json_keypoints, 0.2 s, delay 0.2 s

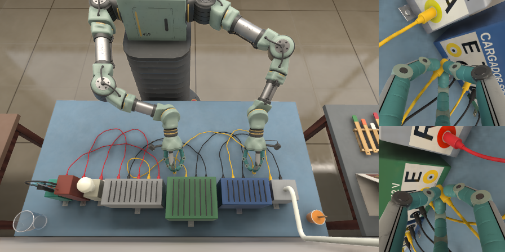R 665 91 61, 80 9 -60, -60 11 -79, 8, tips 0 -10 145, 12 4 145, -12 4 146. L 663 442 60, 79 1 -61, 61 1 79, 8, tips 0 10 145, 13 -4 145, -12 -4 146. Base. Camera 914 150 1007, -44 1 -90, 0 100 1
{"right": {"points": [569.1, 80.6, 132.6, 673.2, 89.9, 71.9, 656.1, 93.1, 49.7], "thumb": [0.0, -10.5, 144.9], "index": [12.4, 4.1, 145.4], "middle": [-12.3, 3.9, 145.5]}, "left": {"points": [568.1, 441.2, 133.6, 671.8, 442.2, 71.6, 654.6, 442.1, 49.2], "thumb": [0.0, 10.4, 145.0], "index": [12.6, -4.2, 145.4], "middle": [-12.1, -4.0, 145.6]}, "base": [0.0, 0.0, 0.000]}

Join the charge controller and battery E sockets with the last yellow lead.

{"right": {"points": [574.1, 80.7, 130.3, 675.7, 91.0, 66.6, 663.6, 93.4, 50.8], "thumb": [0.0, -7.2, 142.7], "index": [1.5, 1.2, 140.4], "middle": [-1.3, 0.9, 140.5]}, "left": {"points": [573.2, 441.5, 131.7, 674.9, 442.5, 67.2, 662.8, 442.4, 51.2], "thumb": [0.0, 6.7, 142.8], "index": [2.5, -1.3, 140.9], "middle": [-1.2, -1.1, 140.3]}, "base": [0.2, 0.0, 0.000]}
